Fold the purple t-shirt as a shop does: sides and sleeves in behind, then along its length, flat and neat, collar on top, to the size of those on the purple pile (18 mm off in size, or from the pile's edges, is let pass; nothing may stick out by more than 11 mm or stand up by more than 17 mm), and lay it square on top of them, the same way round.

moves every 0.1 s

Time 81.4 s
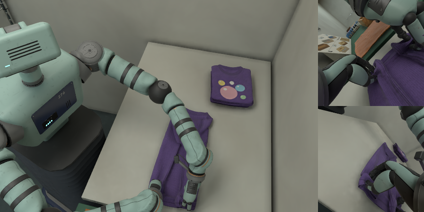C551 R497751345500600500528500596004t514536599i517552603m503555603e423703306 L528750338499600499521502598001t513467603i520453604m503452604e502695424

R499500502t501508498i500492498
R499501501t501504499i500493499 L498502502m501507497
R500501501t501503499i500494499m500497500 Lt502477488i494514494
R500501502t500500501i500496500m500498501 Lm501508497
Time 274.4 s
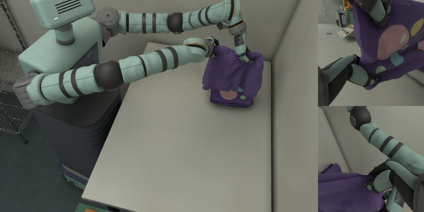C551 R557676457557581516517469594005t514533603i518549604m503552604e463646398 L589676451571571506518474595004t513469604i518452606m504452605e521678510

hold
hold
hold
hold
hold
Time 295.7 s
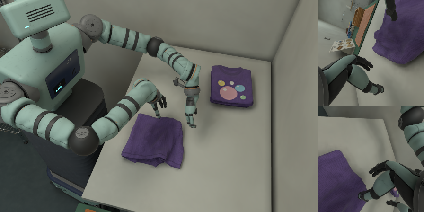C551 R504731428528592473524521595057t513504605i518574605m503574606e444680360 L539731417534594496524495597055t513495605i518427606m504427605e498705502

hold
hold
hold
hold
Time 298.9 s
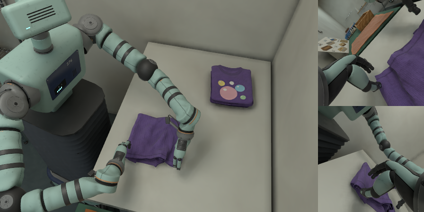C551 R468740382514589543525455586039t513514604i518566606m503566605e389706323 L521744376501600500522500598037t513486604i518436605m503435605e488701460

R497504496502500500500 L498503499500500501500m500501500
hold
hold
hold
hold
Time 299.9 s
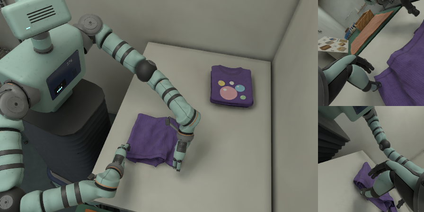C551 R467742380513588545525453585040t513513604i518565605m503566605e388707324 L520745375500600500522500598035t513485604i518437605m503436605e488700458

hold
R499499502501500500500 L499499502
R499501502t500501500 L499501502
R500502502502500499500m500499500 L499502502
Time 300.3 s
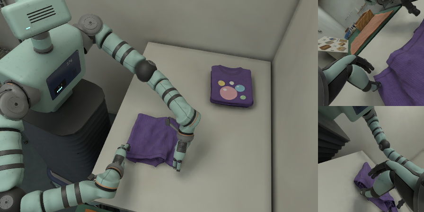C551 R467743380513587547525452584039t513513604i518565605m503566605e388708324 L520746375500600500522500598035t513485604i518437605m503436605e488701458

R500503503503500499500m500501500 L499503502
R499503503503500499500m500499500 L499503501
R498504503503500499500m500500501 L498503501
R498504503503500499500i500499500m500499500 L498503502
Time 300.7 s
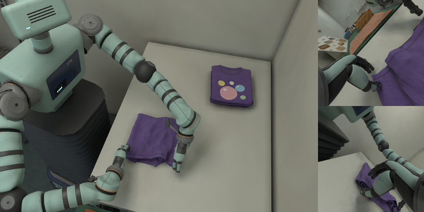C551 R467745381515585551524447581039t513514604i518565605m503565605e387711325 L520748375500600500522500598035t513485604i518437605m503436605e487701458

R499503503503500499500i500500501 L499503502
R500502503502500499500i500499500m500499500 L499502502499499500500
R499502502502500499500 L499501502
hold
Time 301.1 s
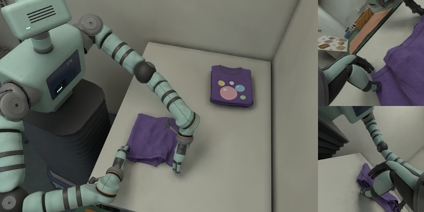C551 R467747382516583554523444579038t513514604i518564605m503565605e387713326 L520750375500600500521500598035t513485604i518437605m503436605e487702458

L499499502
hold
hold
hold
L499501502
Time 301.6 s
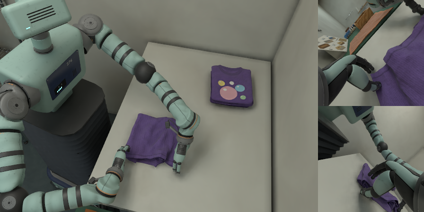C551 R467747382516583554523444579038t513514604i518564605m503564605e386713326 L520750375500600500521500598035t513485604i518437605m503436605e486702458

L498504502
L498504502
L499504502
L499503502
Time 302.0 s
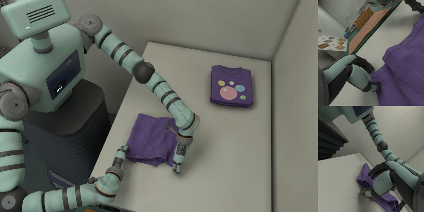C551 R467746382516583554523444579038t513514604i518564605m503564605e386713326 L520751375500600500521500598035t512485604i518437605m503436605e486702457

R501499501
hold
L499502502
Lt501500501
Lt501498501i500501500m500502500
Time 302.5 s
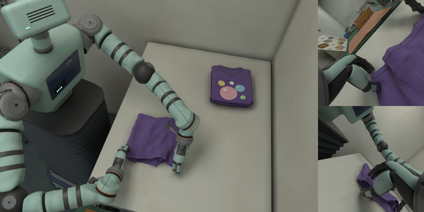C551 R467747382516583554523444579038t513514604i518564605m503564605e387713326 L520751375500600500521500598036t512485604i518437605m503436605e486702457

L499501503t501496500i500502500m500501500
Lt501498500m500502500
L500502503t501497500m500501500
L499502504t501492499i500504500m500502500
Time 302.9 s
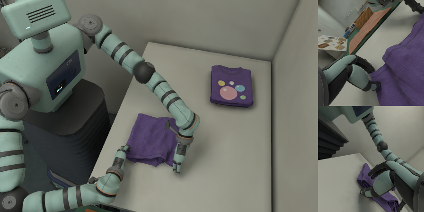C551 R467747382516583554523444579038t513514604i518564605m503564605e387713326 L520751375500600500521500598032t512483604i518439605m503438605e486702457

Lt500496500i500503500m500503500
L499502503t501495499i500503499
L500502503t502489498i500507499m500504499
Lt502484496i500510498m500505499
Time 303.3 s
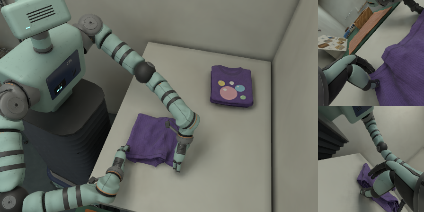C551 R467747382516583554523444579038t513514604i518564605m503564605e387713326 L520751376500600500521500598019t513476603i518445604m503442605e486703458

L499501503m500505499
L499501503t501490497i500506498m500505499
L500501504i500505499
Lt500495499m500503500
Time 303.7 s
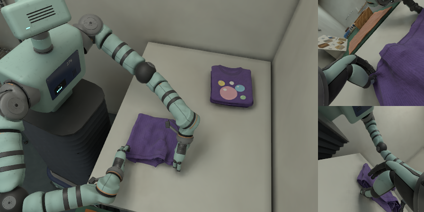C551 R467747382516583554523444579038t513514604i518564605m503564605e387713326 L521752376500600500521500598004t514465601i518451603m503448603e487703459

L499501504i499505499m500502500
L499502504t500495499m500503500
Lt500495499i500506499
L500502504t501494498i500507498m500503499
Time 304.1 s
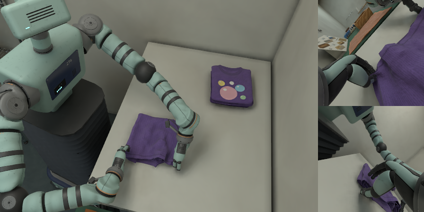C551 R467747382516583554523444579038t513514604i518564605m503564605e387713326 L520751377500600499521501598002t514465601i517451604m503450604e487704460

L500503504i500508498m500503499
L500503505t500493498m500503499
hold
L500502505
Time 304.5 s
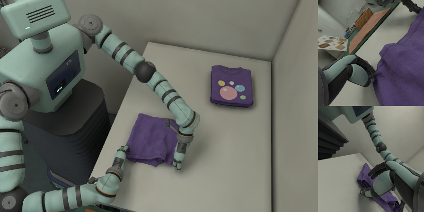C551 R467747382516583554523444579038t513514604i518564605m503564605e387713326 L521751377500600499521501598001t514464602i518451605m503451604e487704460

Li500509497m500503499
Lt500493497
hold
Lt500492497i499509497
L499503503
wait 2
R500500503501500500500t500502500i500499500m500498500 L500502503
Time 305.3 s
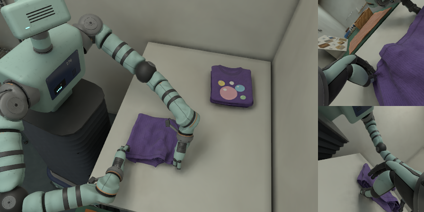C551 R467747382516583554523444579038t513514604i518564605m503564605e387713326 L521751378500600499521501598001t514464602i517451605m503451604e487704461

R501500506502500500500t500504500i500498500
R501500506502500500500t500502500m500498500 Lm501503499
R501501505502500499500t500503500i500498500
R501501505502500499500t500508498i500495499m500497499
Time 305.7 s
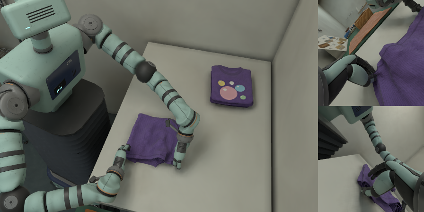C551 R467747384517581557523441577033t513517605i518562605m503562605e387715327 L521751378500600499521501598001t514464602i518451605m504451604e487704461

R500500505502500500500t500504500i500496500m500495500 Lm500503499
R500500504t500502500i500498500m500498500
R501500504501500500500t500505500i500497500m500498500
Rt500502500i500497500m500497500 Li500510497
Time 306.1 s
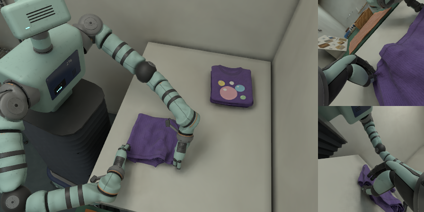C551 R467748385517579559523439576024t513522604i518558605m503559605e387717328 L521751378500600499521501598001t514464602i518451605m504452604e487704461

R500499503t500503500i500498500m500498500
R500499503t501508498i500494499m500496499
R500499502501500499500t501515495i500491497m500494498 Lt500491497m500503499
Rt501513496i500491498 L499502503
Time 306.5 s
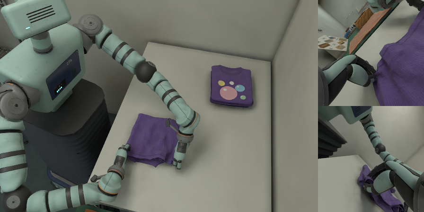C551 R468748386517579559522438575010t514530602i518552604m503554604e387717329 L521751378500600499521501598001t514465602i518451605m504452604e487704461

R500499501500500500500m500496499 L499501503m500504499
Rt501505499i500495499m500497500 L499500503i499510496
R499498501t501506499i499495499m500497500 Lt500490496
Rt501507498i499494498m500497499 L499498502
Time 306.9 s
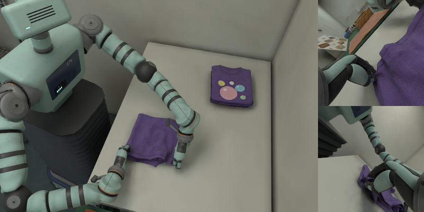C551 R468748386517579559522438575004t513534602i518549604m503551604e387717328 L521751378500600499521501598000t514465602i518451605m504452604e488704461

Rt501508498i499493498m500496499
Rt501508497 L500497502
R500498501 L500496503
Rt501509497i500492497m500496499 L499496502
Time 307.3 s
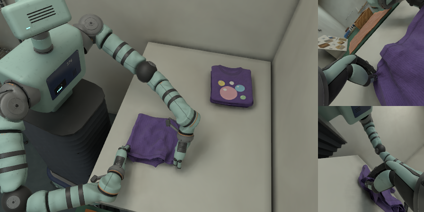C551 R468748386517579559522438575002t513534602i517549604m503550604e387717328 L521750378500600500521500598000t514465603i518451605m504452604e488704461

L498496502
hold
Ri500491497m501495498 L499498502
hold
Rt501510496
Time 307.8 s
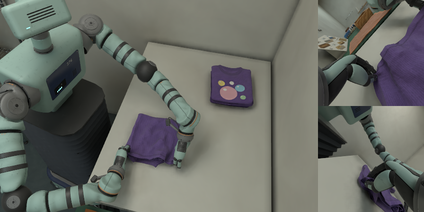C551 R468748386517579559522438575002t513534603i518549605m504549604e387717328 L521750378500600500521500598000t514465603i518451605m504453604e488704461

R499498501 L499497502
R499494502499500500500 L499494502
R500489503498500500500 L500490503
R501487505496500501500 L501487504500501500500
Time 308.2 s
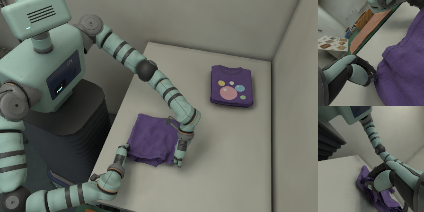C551 R468745386517580558523440577002t513534603i518549605m504549604e387716328 L521747378500600500521500598000t514465603i518451605m504453604e488703462

R501485506496500501500 L501486505
R501483506496500501500 L502484505
R501482507495500501500 L503483506
R501482510494500501500 L504482507
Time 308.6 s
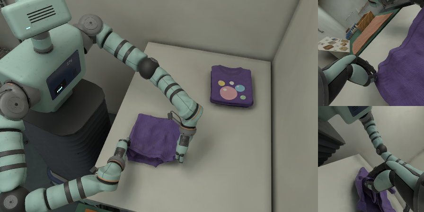C551 R468739389515584552524446581002t513534603i518549605m504549604e389711325 L523741380500600500522500598000t514465603i518451605m504453604e490701463

R502482511494500502500 L504481508
R502481512495500502500 L505480509
R502481514494500502500 L506480510
R503481515494500502500 L506480510
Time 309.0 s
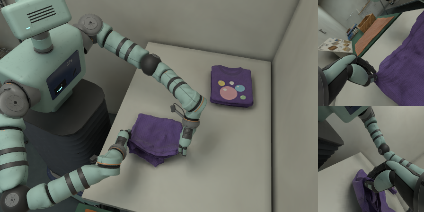C551 R469731394513589544525455585002t513534603i518549604m504549604e394704324 L526733383500600500522500598000t514465603i518451605m504453604e493698466

R503482515494500501500 L506481511
R503483515494500501500 L505482512
R503484515494500502500 L504483513
R503485515495500502500 L503485513
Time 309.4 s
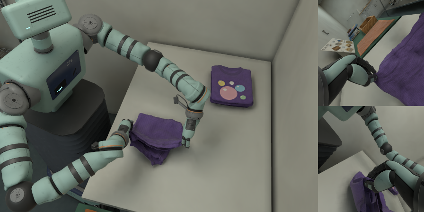C551 R471725399510593535526463589002t513534603i518548604m504549604e401697324 L528726388500600500522500598000t514465603i518451605m504453604e495696469

R503486515495500502500 L503486513
R503488514495500501500 L503487512
R502490513496500501500 L503488511
R501491511496500501500 L502490510
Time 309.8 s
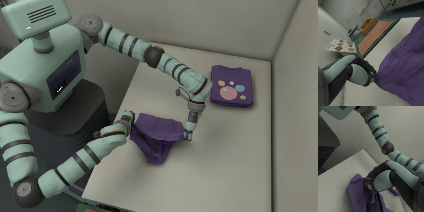C551 R472720405508595529527470591002t513534603i518548604m504548604e407692325 L530721392500600500522500598000t514465603i518451605m504453604e497694473

R501492509497500501500 L501492509
R501495506498500500500 L500495505
L499497502
hold
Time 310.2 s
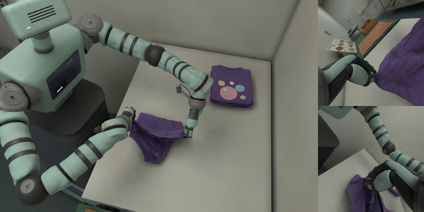C551 R473719407508596526527472592002t513534603i518548604m504548604e410690326 L530720394500600500522500598000t514465603i518451605m504453604e498694475

hold
hold
hold
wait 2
R497502497501500500500 L498500500
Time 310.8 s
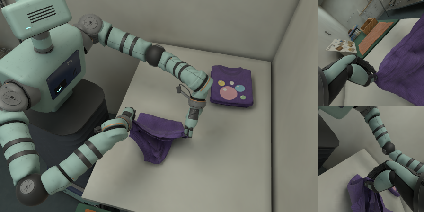C551 R473719407508596527527472592002t513534603i518548604m504548604e410690326 L530720394500600500522500598000t514465603i518451605m504453604e498694475

R496505493503500499500 L497501498
R496508490504500499500 L497502496
R496510489504500499500 L496502495
R495512488504500499500 L495502495
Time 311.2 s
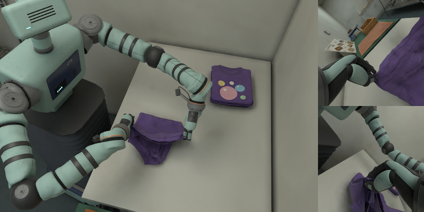C551 R472724402509594532527466590002t513534603i518548604m504548604e405694325 L529721392500600500522500598000t514465603i518451605m504453604e497694473

R495513487505500499500 L495503495
R495514487505500498500 L495504495
R495515486505500498500 L495504495
R495516486506500498500 L494504494
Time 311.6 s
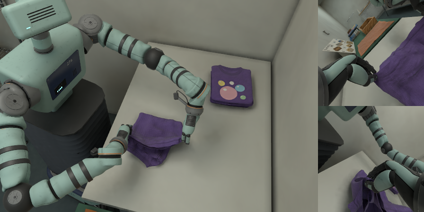C551 R470731396512591540526458587002t513534603i518548604m504548604e398700324 L527724389500600500522500598000t514465603i518451605m504453604e496695471

R495516486506500498500 L494504494
R495517487506500498500 L494504495500500499500
R495517487506500499500 L494504496
R496516489505500499500 L494504496
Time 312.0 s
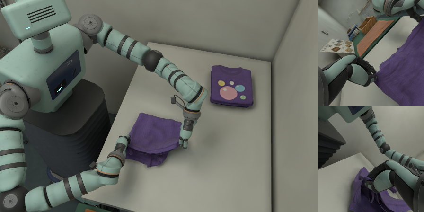C551 R468738389514586549525449583002t513534603i518548605m504549604e391707324 L525726386501600500522500598000t514465603i518451605m504453604e495696469

R496515491505500498500i499491497 L494504496
R497514492504500498500 L494503497
R497513493504500499500 L495502498
R497512495504500499500t501511496m500495499 L495502499
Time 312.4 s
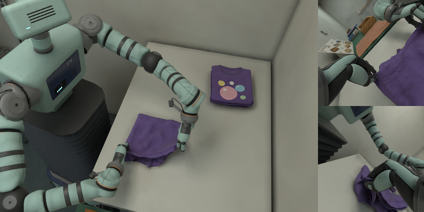C551 R467745386516582555523443579002t513534603i517548605m504549604e387712326 L523728384501600500522500598000t514465603i518451605m504453604e494697468

R498509496503500499500 L496502499
R499504499t501507498i500494498m500497499
Rt500499500i500500499m500501499
R500497502t499492501i500505500m500506500
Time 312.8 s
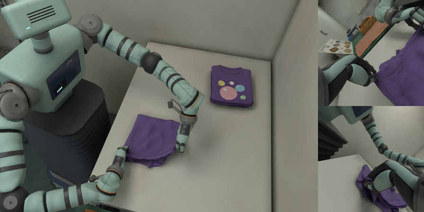C551 R467747385516581557523441578004t513533603i517549605m504549605e387714327 L523729384501600500522500598000t514465603i518451605m504453604e494698468

Ri500504500m500504500
R499497501t500489501i500507501m500507501
R499496501t500495501i500503501m500503501
R500496499t500495500i500505500m500505500
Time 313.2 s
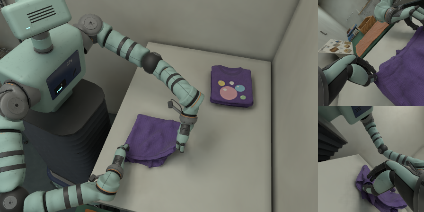C551 R467746385516581556523441578020t513523605i517555606m504556606e387714327 L523729384501600500522500598000t514465603i518451605m504453604e494698468

R500496497499500500500t500498500i500502500m500502500
R499496494t500496500i500505500m500504500
R499495492t500498500i500502500m500502500
R500495493t500496500i500504500m500504500
